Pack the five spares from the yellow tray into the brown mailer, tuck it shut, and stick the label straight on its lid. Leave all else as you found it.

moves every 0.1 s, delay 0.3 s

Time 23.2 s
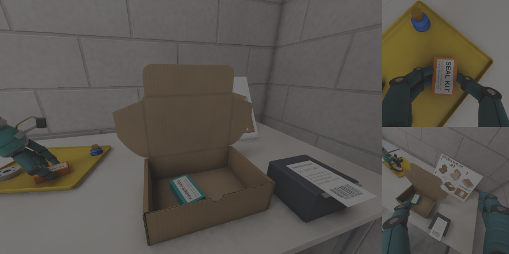C520 R554459298461558571570468564126t500425646i512574647m488574647e636453219 L402562331530591528568500426039t500527645i512471647m488471646e372476249

L500481500
hold
hold
hold
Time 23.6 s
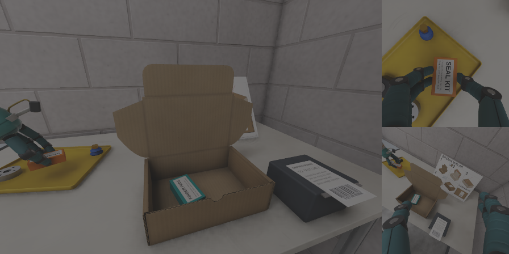C520 R554459298461558572570468564126t500425646i512574647m488574647e636453219 L402550332530591528568500427039t500527645i512471646m488471646e371471247

L507491496500497499500
L515483490500495498500
L527482482500492496500
L538488476500489495500e495482487
L544492474499486496500
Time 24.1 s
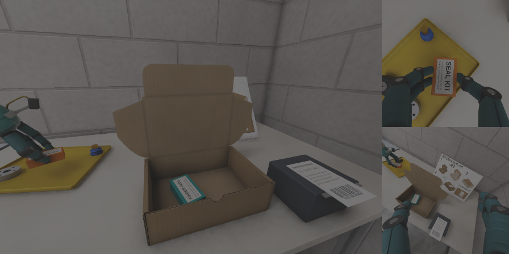C520 R554459298461558571570468564126t500425646i512574647m488574647e636453219 L403549331530591528569499428039t500527645i512471646m488471646e371469246

L547494474499485498500
L549496475498485500500
L551496476497484501500
L551496478497483503500
